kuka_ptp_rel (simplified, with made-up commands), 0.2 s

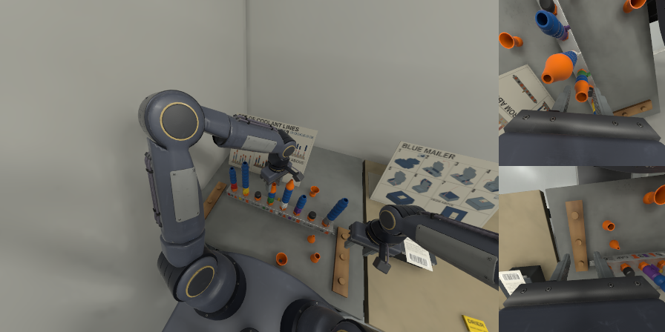R joints -5 10 -3 129 -28 46 23, 326 -227 154, 0 0 -100, 1 100 0, 45. L joints -16 30 7 103 -26 58 98, 431 96 184, 0 0 -100, -87 50 0, 42. Torso joints 581. Base. Camera 44 31 742, 60 27 -75, 40 -92 0

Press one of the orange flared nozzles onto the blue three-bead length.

R: PTP_REL {A1 1.14, A2 3.60, A3 -0.90, A4 -6.49, A5 1.51, A6 1.89, A7 0.22}
R: GRIP(65.9)
L: PTP_REL {A1 -0.07, A2 -4.39, A3 0.87, A4 -0.98, A5 1.72, A6 5.21, A7 -2.78}
